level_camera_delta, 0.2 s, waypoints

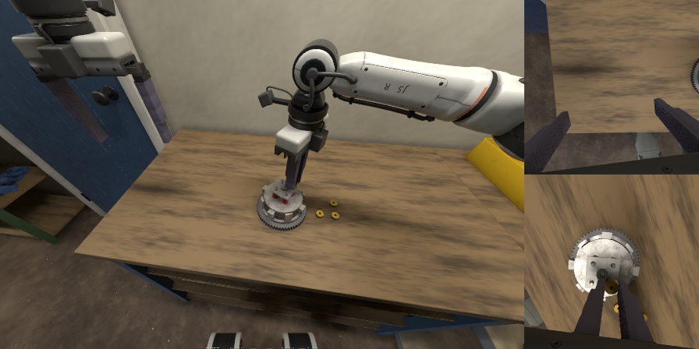R 80 334 303, 0 100 0, 61 0 79, 19. L -270 204 312, 0 100 0, 100 0 0, 128. Base. Head 0 46. Camera 456, 0 72 70, 100 0 0

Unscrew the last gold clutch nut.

R500501500500500500481 L500500500 B500500500 E500499
